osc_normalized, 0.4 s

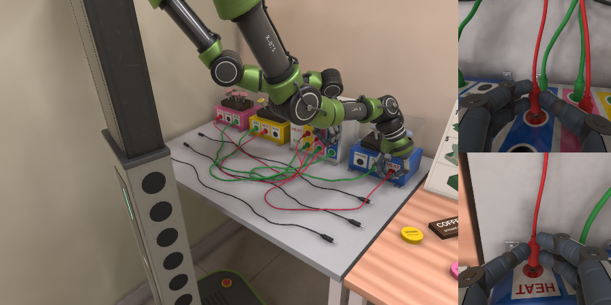R 605 -283 50, 2 12 -99, -37 92 11, 5, tips 0 -13 144, 12 10 146, -12 10 146. L 553 -61 101, 13 -23 -97, -10 97 -24, 6, tips 0 12 144, 12 -10 145, -12 -10 146. Base. Camera -267 -834 701, 41 77 -49, 86 -51 -10

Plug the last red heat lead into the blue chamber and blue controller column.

[0.043, 0.011, 0.005, -0.004, -0.003, 0.000, 1.00, 0.000, 0.000, 0.000, 0.000, 0.000, 0.000, 0.000, 0.000, 0.000, 0.040, 0.011, 0.008, 0.002, -0.008, -0.001, 1.00, 0.000, 0.000, 0.000, 0.000, 0.000, 0.000, 0.000, 0.000, 0.000, -0.002, -0.001, -0.001]
